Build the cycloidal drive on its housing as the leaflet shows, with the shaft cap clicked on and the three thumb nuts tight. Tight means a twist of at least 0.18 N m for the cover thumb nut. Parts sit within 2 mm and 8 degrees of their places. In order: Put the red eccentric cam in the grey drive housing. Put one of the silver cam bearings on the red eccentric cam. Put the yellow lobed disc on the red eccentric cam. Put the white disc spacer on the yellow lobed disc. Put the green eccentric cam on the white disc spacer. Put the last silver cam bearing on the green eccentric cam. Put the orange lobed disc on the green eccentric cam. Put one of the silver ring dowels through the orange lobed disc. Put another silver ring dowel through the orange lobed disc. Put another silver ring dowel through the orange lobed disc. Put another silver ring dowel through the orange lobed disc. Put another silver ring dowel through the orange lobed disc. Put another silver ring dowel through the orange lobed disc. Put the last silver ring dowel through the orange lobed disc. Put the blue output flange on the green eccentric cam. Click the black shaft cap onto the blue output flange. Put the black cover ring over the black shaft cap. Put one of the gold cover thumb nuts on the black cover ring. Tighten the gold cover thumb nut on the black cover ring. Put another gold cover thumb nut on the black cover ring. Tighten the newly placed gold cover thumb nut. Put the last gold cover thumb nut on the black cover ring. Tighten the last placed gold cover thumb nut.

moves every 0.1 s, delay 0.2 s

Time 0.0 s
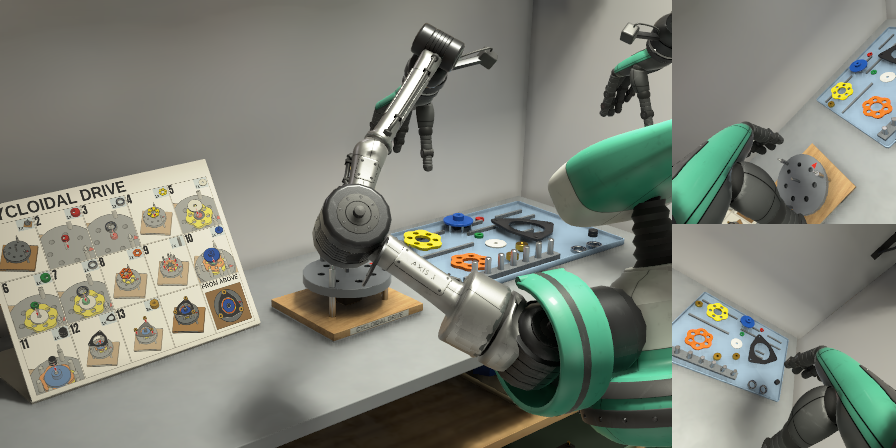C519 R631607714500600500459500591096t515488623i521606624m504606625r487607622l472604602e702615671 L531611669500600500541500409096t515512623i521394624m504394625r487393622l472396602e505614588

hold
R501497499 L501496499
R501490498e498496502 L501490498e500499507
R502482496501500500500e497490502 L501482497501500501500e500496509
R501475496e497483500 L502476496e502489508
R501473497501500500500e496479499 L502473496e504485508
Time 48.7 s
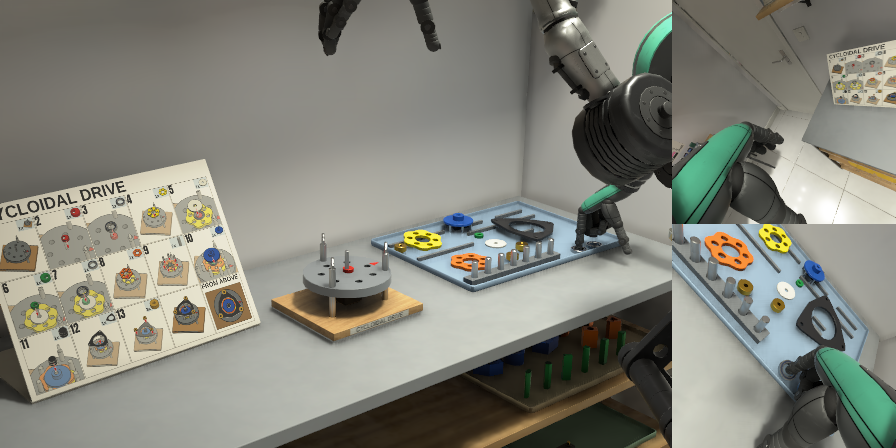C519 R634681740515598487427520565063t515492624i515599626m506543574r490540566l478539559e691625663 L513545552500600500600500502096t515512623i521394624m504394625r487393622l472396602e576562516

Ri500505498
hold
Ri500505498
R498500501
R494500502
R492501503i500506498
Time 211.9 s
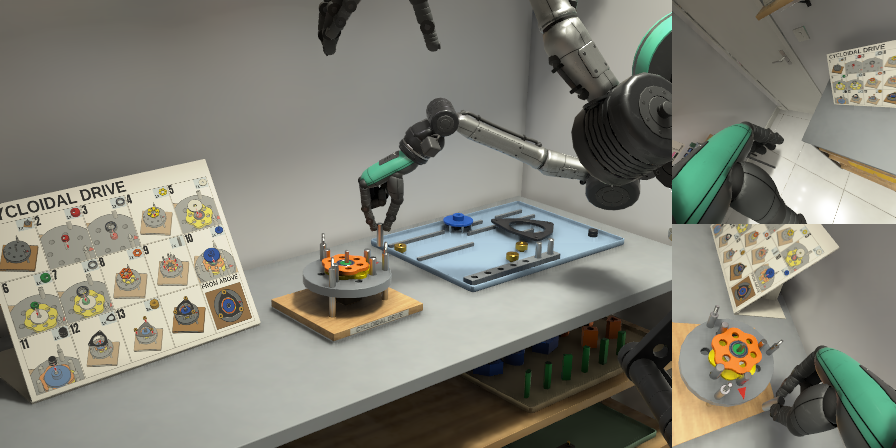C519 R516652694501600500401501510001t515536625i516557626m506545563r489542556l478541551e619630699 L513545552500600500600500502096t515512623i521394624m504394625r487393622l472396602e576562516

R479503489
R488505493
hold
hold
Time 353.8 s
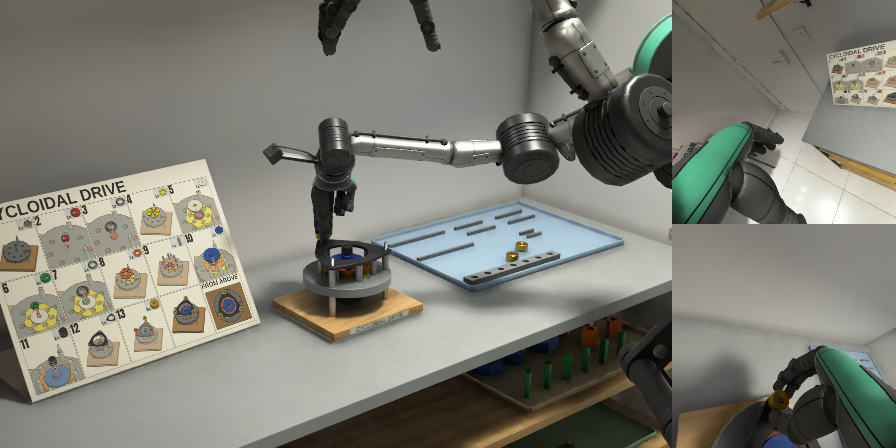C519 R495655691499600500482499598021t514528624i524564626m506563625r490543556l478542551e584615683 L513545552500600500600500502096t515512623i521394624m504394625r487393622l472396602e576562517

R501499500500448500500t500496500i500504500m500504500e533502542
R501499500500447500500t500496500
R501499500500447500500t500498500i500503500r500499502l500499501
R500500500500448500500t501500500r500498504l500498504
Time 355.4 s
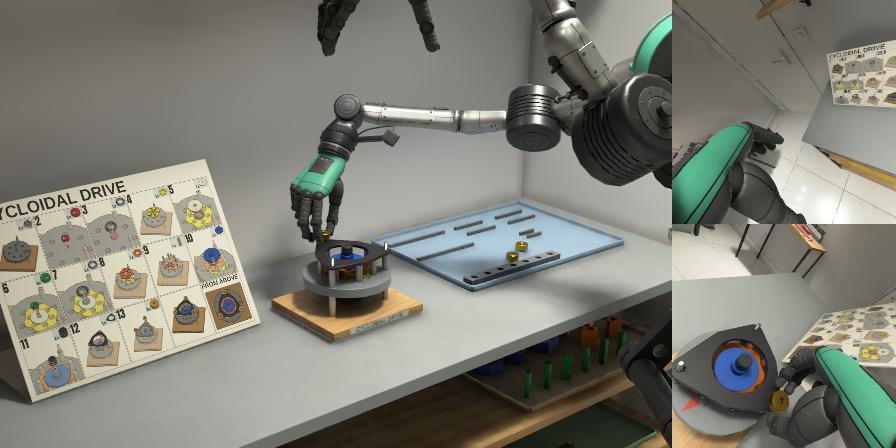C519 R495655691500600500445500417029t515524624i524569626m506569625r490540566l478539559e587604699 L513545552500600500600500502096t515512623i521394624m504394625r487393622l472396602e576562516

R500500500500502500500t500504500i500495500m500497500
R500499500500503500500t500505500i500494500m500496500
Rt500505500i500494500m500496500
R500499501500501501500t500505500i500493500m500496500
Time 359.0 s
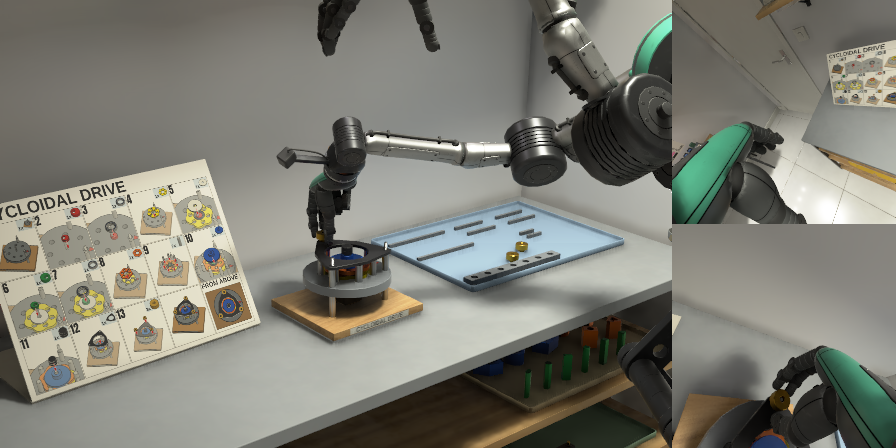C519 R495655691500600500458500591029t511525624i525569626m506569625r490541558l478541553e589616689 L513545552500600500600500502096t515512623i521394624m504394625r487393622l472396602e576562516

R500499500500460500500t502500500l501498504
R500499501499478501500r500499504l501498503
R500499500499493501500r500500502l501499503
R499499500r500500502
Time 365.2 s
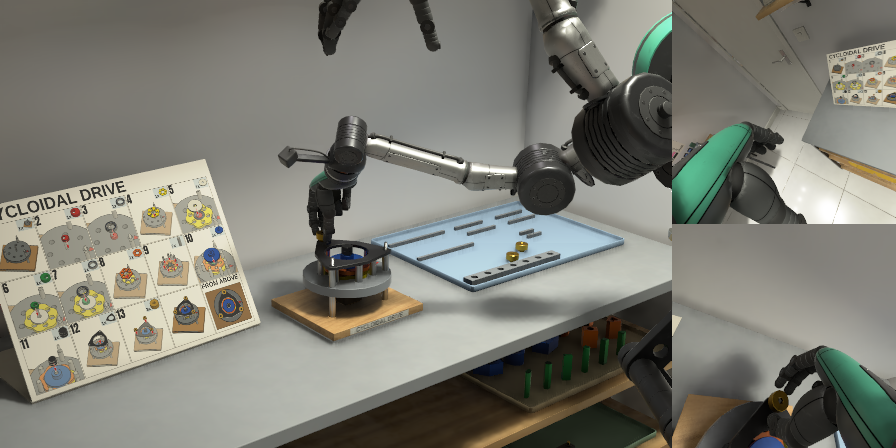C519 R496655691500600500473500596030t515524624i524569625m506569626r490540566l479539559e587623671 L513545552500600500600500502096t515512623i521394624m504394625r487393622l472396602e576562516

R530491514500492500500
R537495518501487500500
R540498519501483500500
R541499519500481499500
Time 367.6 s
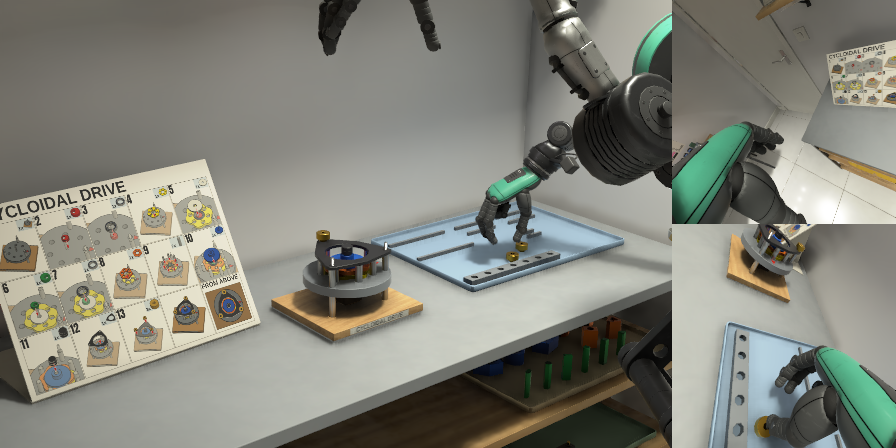C519 R587674733499600500401499484033t515523625i524570625m506571626r490540566l479539559e679623694 L513545552500600500600500502096t515512623i521394624m504394625r487393622l472396602e576562516

R502503500
hold
hold
hold
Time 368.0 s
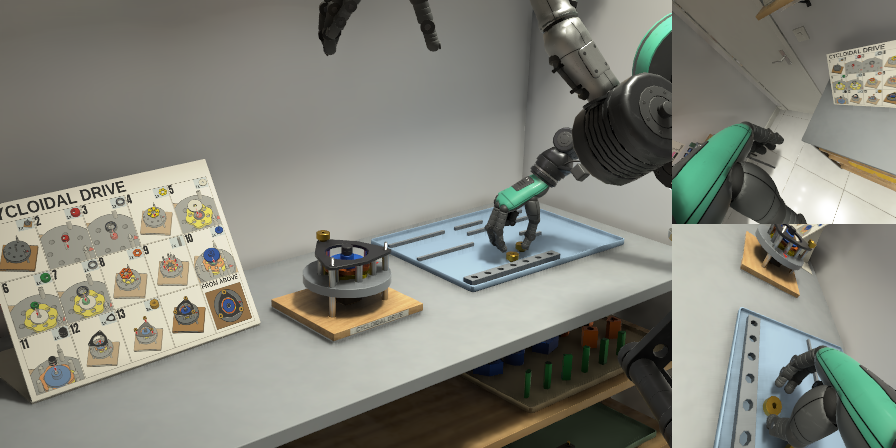C519 R589677734500600500402500482033t515523625i524570625m506571626r490540566l479539559e680624693 L513545552500600500600500502096t515512623i521394624m504394625r487393622l472396602e576562516

R500503503
R501506505
R500508504
R500508501
R500508500
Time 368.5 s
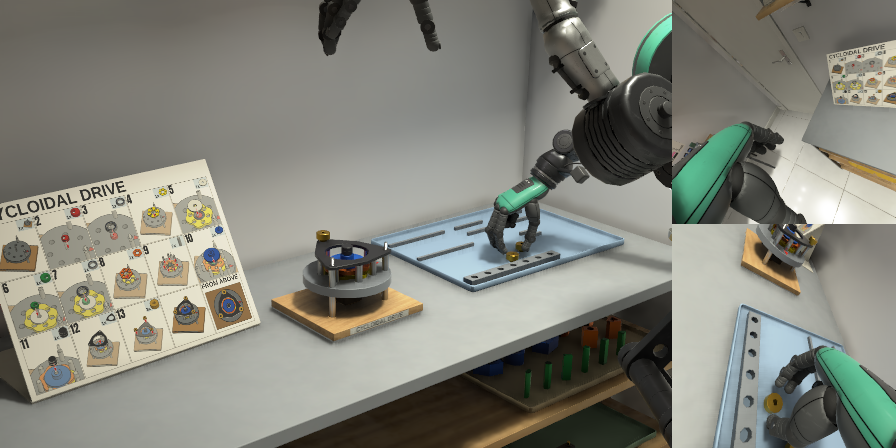C519 R589679735500600500402500482033t515523625i524570625m506571626r490540566l479539559e679624694 L513545552500600500600500502096t515512623i521394624m504394625r487393622l472396602e576562516

R500507500
R500505500
hold
hold
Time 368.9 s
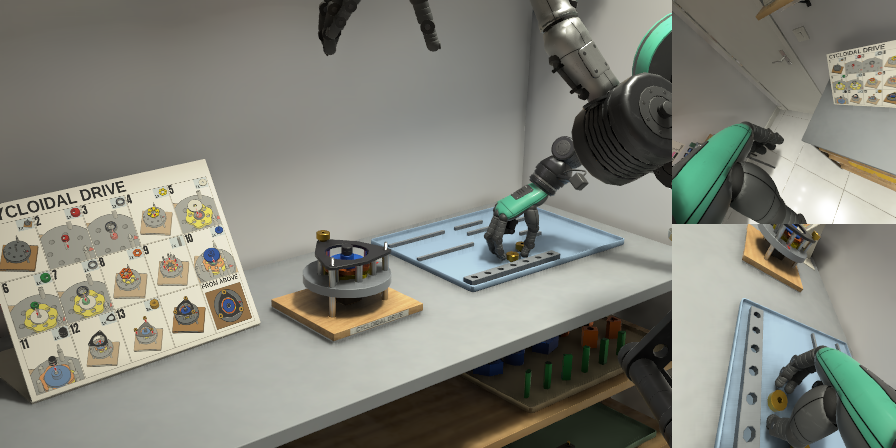C519 R589682735500600500402500482033t515523625i524570625m506571626r490540566l479539559e678625693 L513545552500600500600500502096t515512623i521394624m504394625r487393622l472396602e576562516

hold
Rt500507499i500496500m500494499
R500499500
Ri500496501m500494500
Rt500504500i500496500m500495500
Ri500495500m500496500
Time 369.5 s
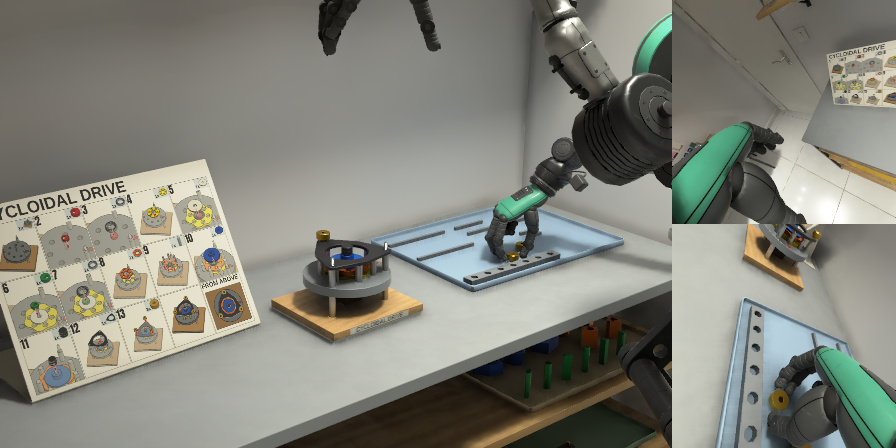C519 R589682735500600500402500482023t515528624i524567625m506566625r490540566l479539559e678625693 L513545552500600500600500502096t515512623i521394624m504394625r487393622l472396602e576562516

Rt500498501i500493500m500499500
R500499500t501503499i500497499m500499499
R499493499t501509497i499496498m500496498r500500497l500500498
R495486497500499500500t502512496
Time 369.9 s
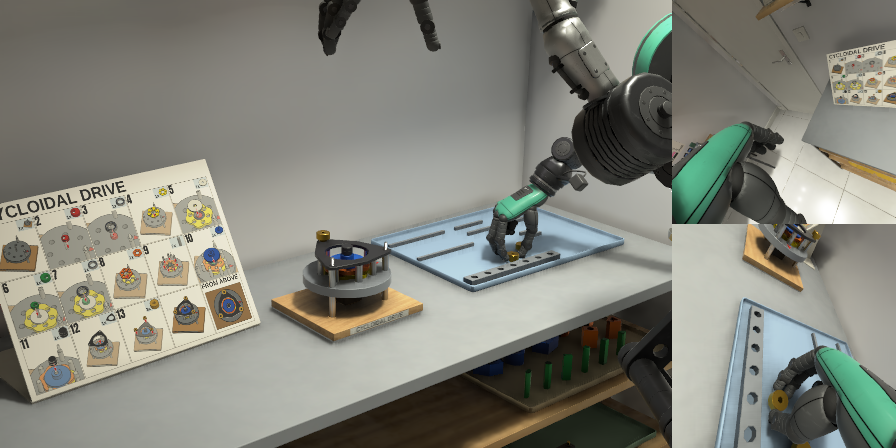C519 R589682735500600500402500482020t514528625i524563626m506563625r490540566l479539559e678625693 L513545552500600500600500502096t515512623i521394624m504394625r487393622l472396602e576562516

R486481492500497500500t501509498i499497499m500497499r500500497l501500497
R477478488500495500500i499496499m500496499r500500497
R468477483500492500500t501508498i499495499r500500497l501501498
R461476480500488500500t501510498i499494499m500495499r500500497l500500498
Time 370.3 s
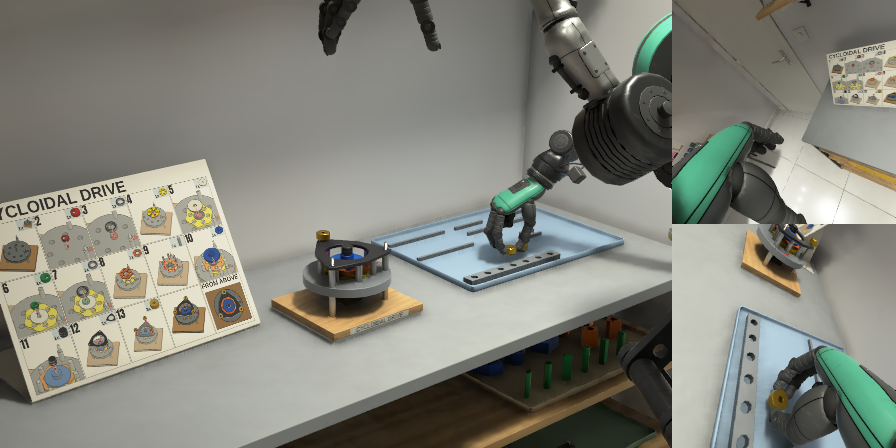C519 R585676733500600500402500479019t515530624i524564625m506563625r490540563l479539557e676624697 L513545552500600500600500502096t515512623i521394624m504394625r487393622l472396602e576562516

R457476478500486500500t501510497m500495498r500500497l500500498
R456477477499486500500l500500498
R456477477499486500500t501511497i499494498m500494498r500501497l500501498
R457477477500487500500t501513497i499493498l500501498
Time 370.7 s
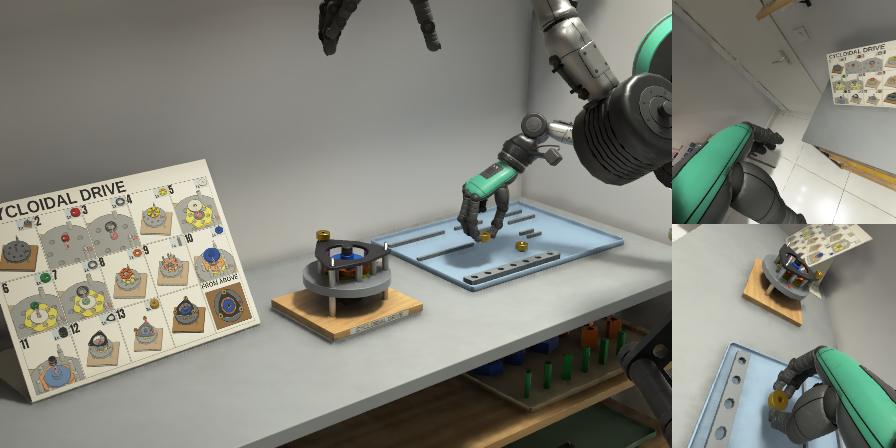C519 R568666725500600500407500463018t515530624i524564626m506562625r490540560l479540554e664622707 L513545552500600500600500502096t515512623i521394624m504394625r487393622l472396602e576562516

R457478476500487501500t501514496m500494498l500501498
R457479474500486501500r500501498
R457481472500486501500l500501499
R459484470500486501500r499501499
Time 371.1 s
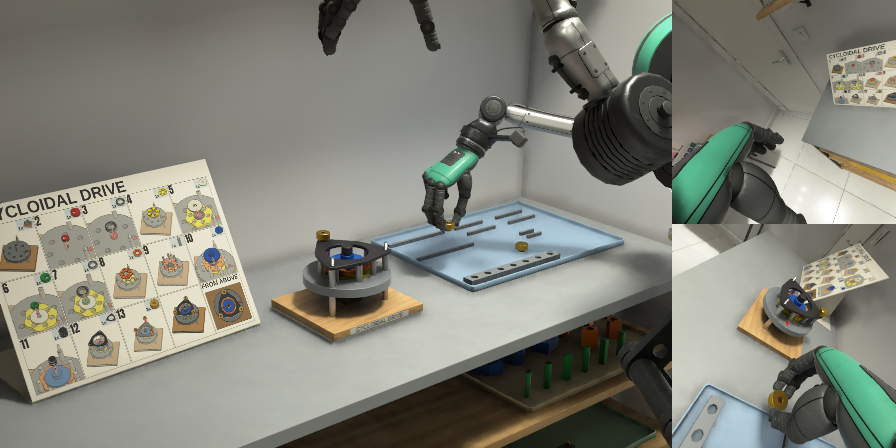C519 R549657715501600500417500445018t515530624i524564626m507562625r490541557l478541552e646617716 L513545552500600500600500502096t515512623i521394624m504394625r487393622l472396602e576562516

R461486467499487501500
R462488464499487501500m499493497r499502499
R462491461500486501500
R464494458500486501500
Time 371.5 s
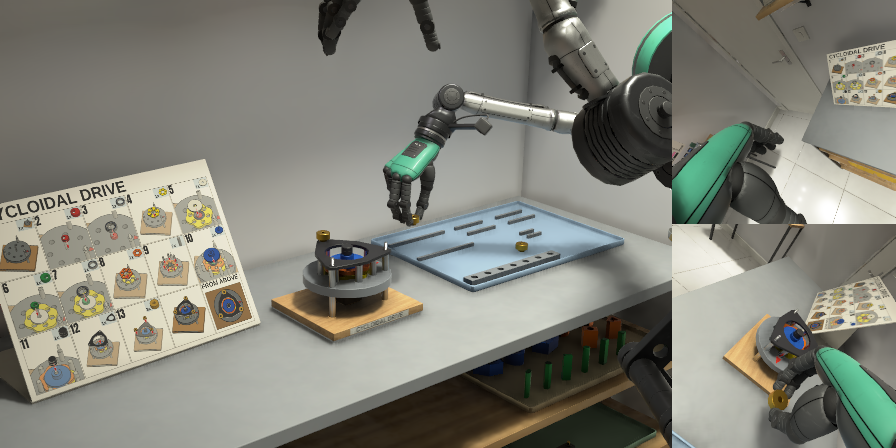C519 R532651702501600500430501429018t515530624i524564626m507562625r490542556l478542551e626613718 L513545553500600500600500502096t515512623i521394624m504394625r487393622l472396602e576562516

R465495457499486501500
R466496457499486501500
R466496457500486501500
R467497458500487501500
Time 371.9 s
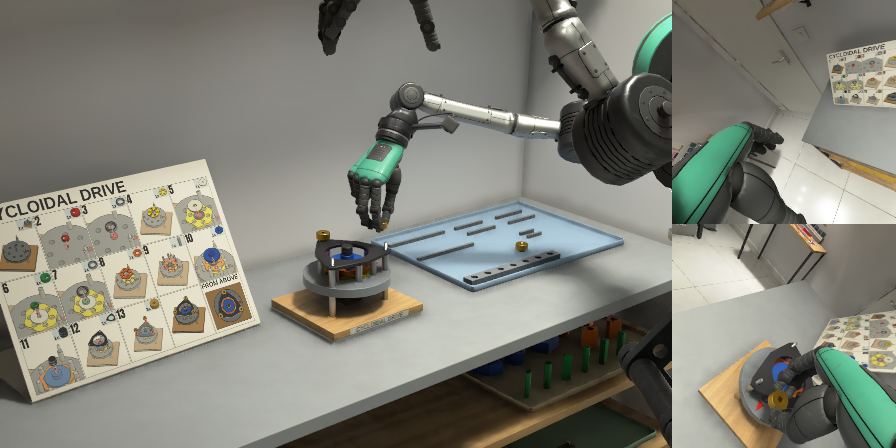C519 R516648684501600500446500416017t515530624i524564626m506562625r489543556l478542551e606614708 L513545552500600500600500502096t515512623i521394624m504394625r487393622l472396602e576562516

R471498463500489501500
R476500470500491501500
R483503478500494501500
R489506486
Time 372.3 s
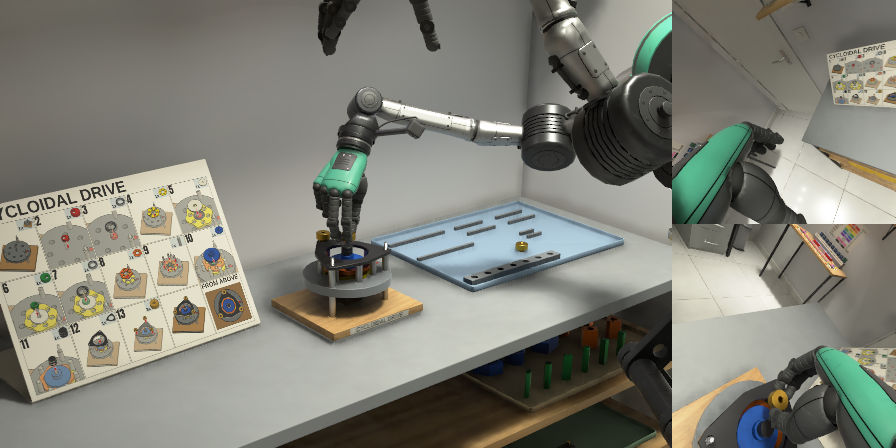C519 R503648668501600500463500407017t515530624i524564626m506562625r489543556l478542551e589611695 L513545552500600500600500502096t515512623i521394624m504394625r487393622l472396602e576562516

R495504494
R499501498
hold
hold
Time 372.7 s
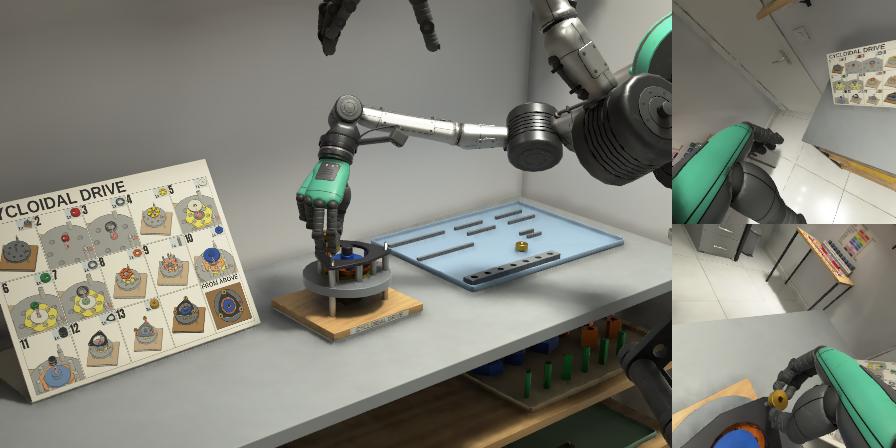C519 R499649662500600500466500406017t515530624i524564626m506562625r489543556l478542551e586611692 L513545552500600500600500502096t515512623i521394624m504394625r487393622l472396602e576562516

hold
Rt500513496
R501501500
R501502499
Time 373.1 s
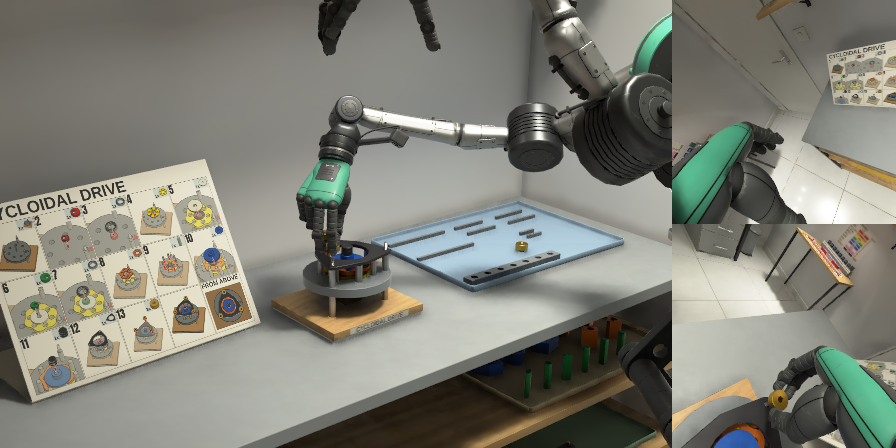C519 R499650662500600500466500406017t515530624i524564626m506562625r489543556l478542551e586611692 L513545552500600500600500502096t515512623i521394624m504394625r487393622l472396602e576562516

R500503499
R499503499
R499502499
R499502499
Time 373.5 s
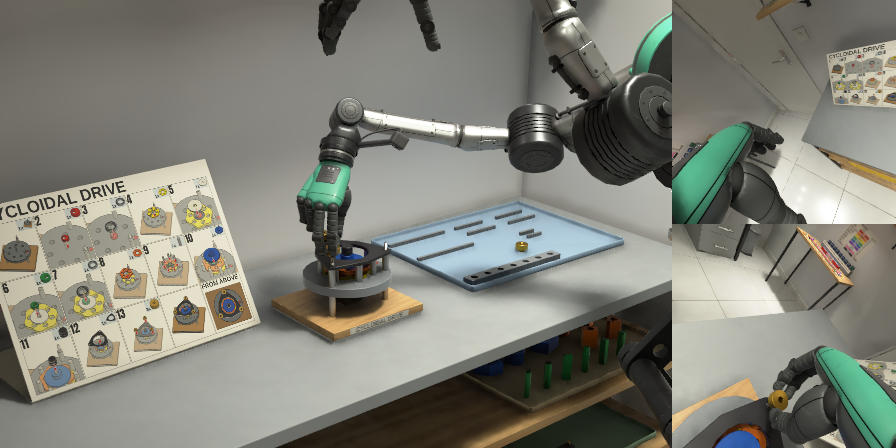C519 R499651662500600500466500406017t515530624i524564626m506562625r489543556l478542551e586611691 L513545552500600500600500502096t515512623i521394624m504394625r487393622l472396602e576562516

R500502500
R500502500
R501504500
R501505500
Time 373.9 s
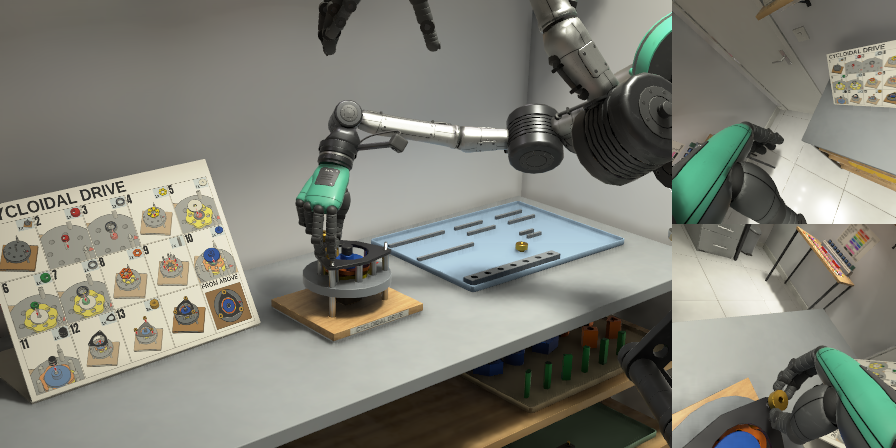C519 R499652662500600500466500406018t514530624i524564626m506562625r489543556l478542551e586611691 L513545552500600500600500502096t515512623i521394624m504394625r487393622l472396602e576562516

R500504500
R500503500
R500501500
hold
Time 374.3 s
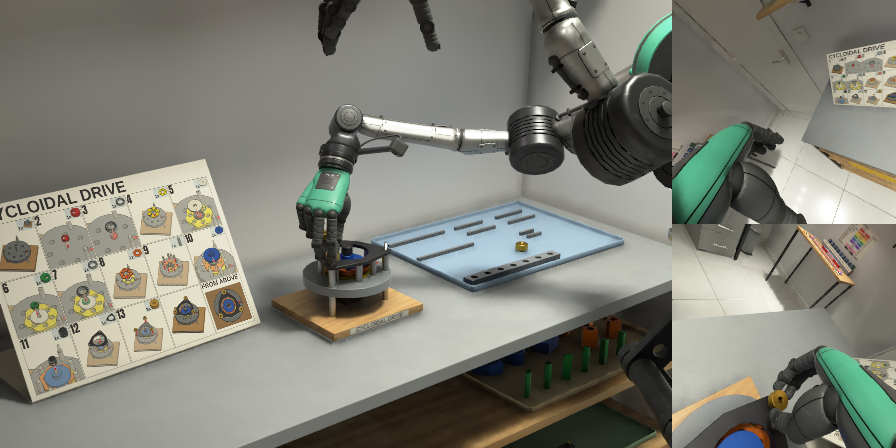C519 R499654662500600500466500406017t515530624i524563626m506562625r489543556l478542551e587612691 L513545552500600500600500502096t515512623i521394624m504394625r487393622l472396602e576562516

hold
R500500500500505500500t501515496i499493498
R500500500500512500500t501516495i499492498m500493497
R500500500500528500500
R501500500500543500500
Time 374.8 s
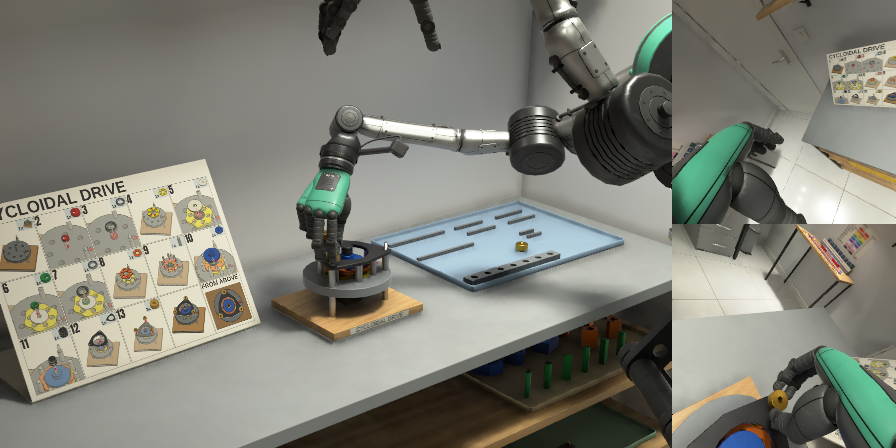C519 R499654662500600500461500408017t514530624i524563626m506562625r489543556l478542551e588613692 L513545552500600500600500502096t515512623i521394624m504394625r487393622l472396602e576562516

R501500500499550500500
R500500499499551500500
R500500499499551500500
R500500498499552500500e505516484
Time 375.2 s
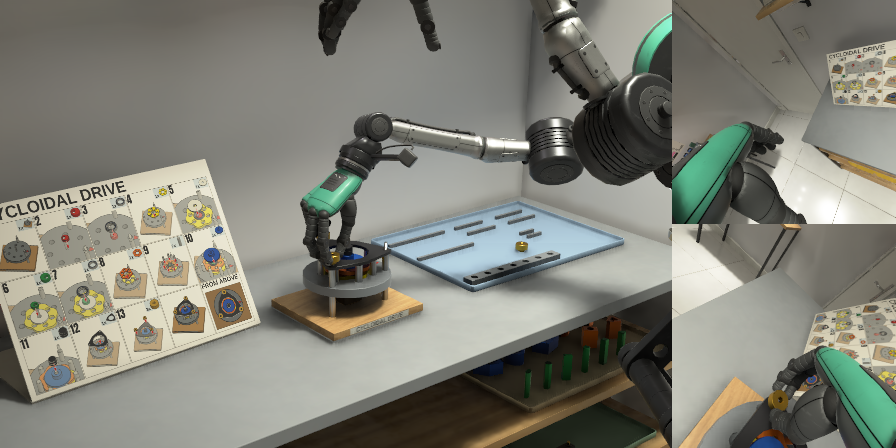C519 R499654662500600500415500447017t514530624i525563626m506562625r489543556l478542551e599620697 L513545552500600500600500502096t515512623i521394624m504394625r487393622l472396602e576562516

R500500498500552500500
R499500499500552500500
R499500499500552500500
R499500499500552499500
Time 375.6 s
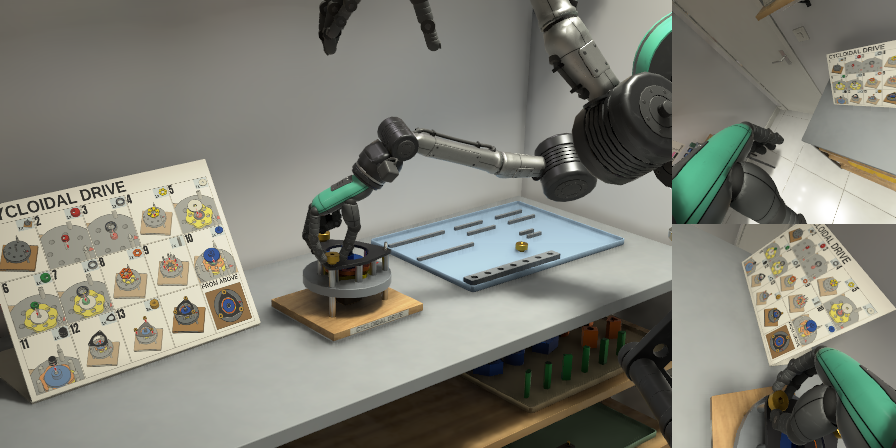C519 R499654662500600499402500520017t513530624i525562626m506562625r489543556l478542551e599627688 L513544553500600500600500502096t515512623i521394624m504394625r487393622l472396602e576562516

R499500500500552499500t504517495i498494498
R499500500500553499500
R499500500500553499500
R499500499500549499500
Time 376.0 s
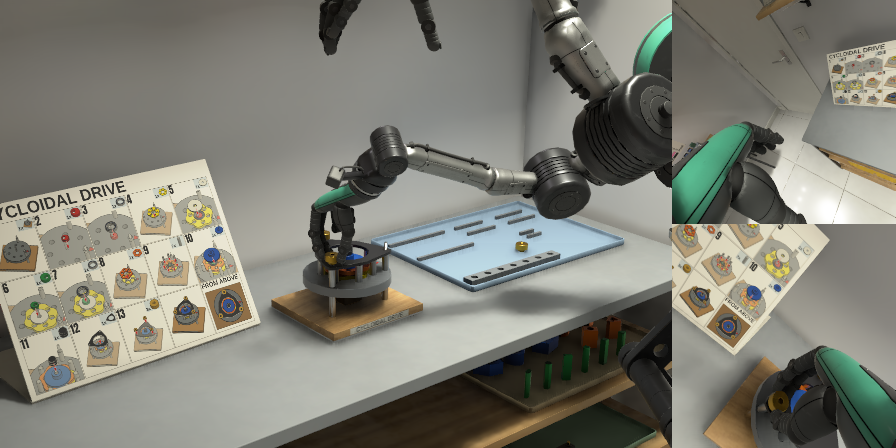C519 R499654662499600499443501582017t512530624i524562625m506562624r489543556l478542551e590626671 L513545552500600500600500502096t515512623i521394624m504394625r487393622l472396602e576562516

R499500499501530499500t506517495
R499500499501511499500
R499500500500502499500
hold
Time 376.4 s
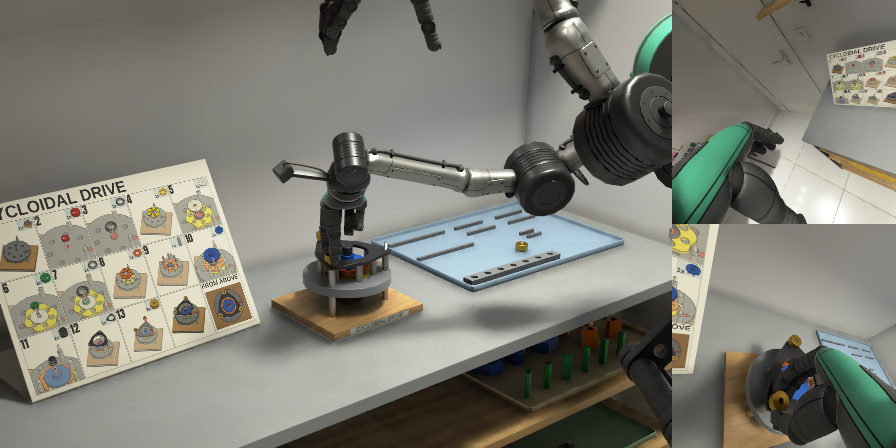C519 R499654662499600500495500600017t512530624i524562625m506562625r489543556l478542551e582619660 L513545552500600500600500502096t515512623i521394624m504394625r487393622l472396602e576562516

R499500500t504514496i499495498m500495498
R500500500500497499500t501505499i500498499m500498499
R501501500500491499500t500499500i500501500m500501500e505506510
R501500500500472499500t500499500i500501500m500501500
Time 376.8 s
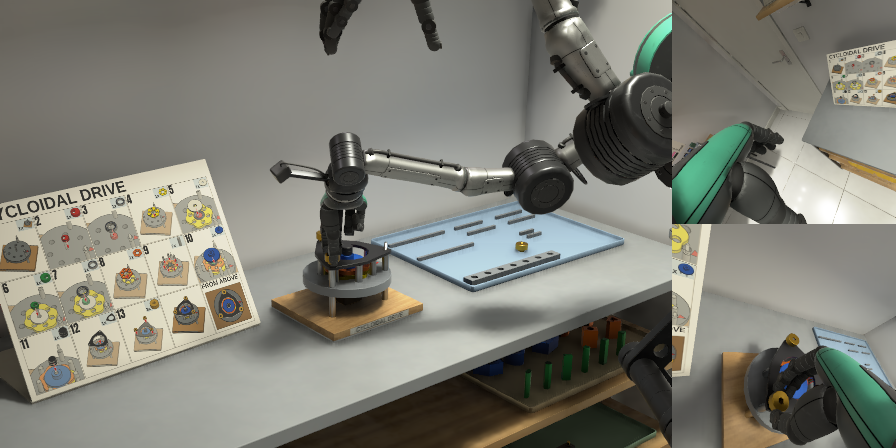C519 R499654662499600500496500600018t513530624i524562625m506562625r489543556l478542551e582619660 L513545552500600500600500502096t515512623i521394624m504394625r487393622l472396602e576562516

R500500500500454499500t500498500i500502500m500502500
R501500500500445500500t499498500i500502500m500502500
R502500500500443500500t499497500i500504500m500504500e530511548
R501500500501442500500
